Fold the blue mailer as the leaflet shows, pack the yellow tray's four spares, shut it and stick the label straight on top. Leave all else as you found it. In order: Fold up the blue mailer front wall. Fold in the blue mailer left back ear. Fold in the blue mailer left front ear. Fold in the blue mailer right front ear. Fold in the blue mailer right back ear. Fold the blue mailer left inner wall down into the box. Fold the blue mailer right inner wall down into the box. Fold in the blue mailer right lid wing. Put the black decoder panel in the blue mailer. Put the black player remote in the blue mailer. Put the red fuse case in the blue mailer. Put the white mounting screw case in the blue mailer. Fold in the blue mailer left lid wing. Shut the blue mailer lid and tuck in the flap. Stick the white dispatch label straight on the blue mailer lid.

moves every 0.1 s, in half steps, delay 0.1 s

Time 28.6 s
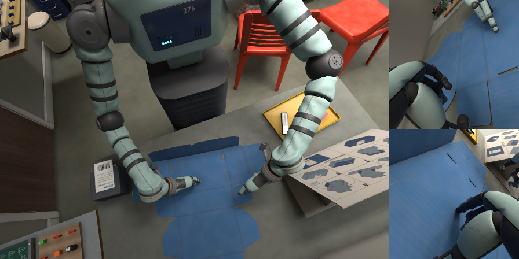C568 R472699270501600499599499517061t513489603i513588604m505537563e407651322 L530688265491599493579512560028t513488590i513432591m505463562e581623343

L503542492500510500500
L500532494
L500522497
Rt499510502 L500512497
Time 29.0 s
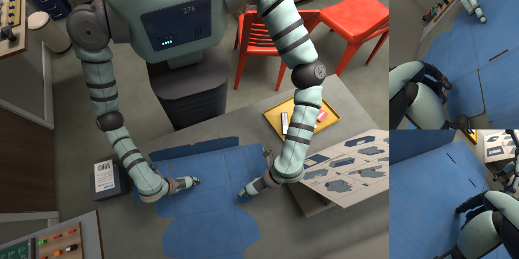C568 R472699270501600499599499517061t513489603i513588604m505537563e407651322 L531696263490599493584512553028t513488590i513432591m505463562e573629341

hold
Rt499509502
hold
hold
hold
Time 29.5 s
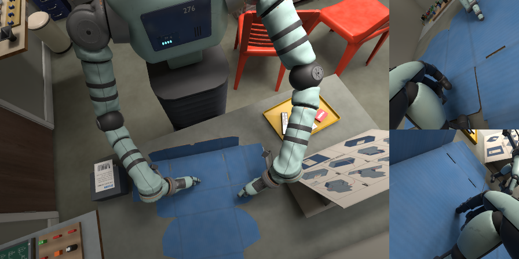C568 R472699270501600499599499517061t513489603i513588604m505537563e407651322 L531698264490599493584512553028t513488590i513432591m505463562e572629341

L500500494
Rt499509501 L500502494
hold
hold
hold
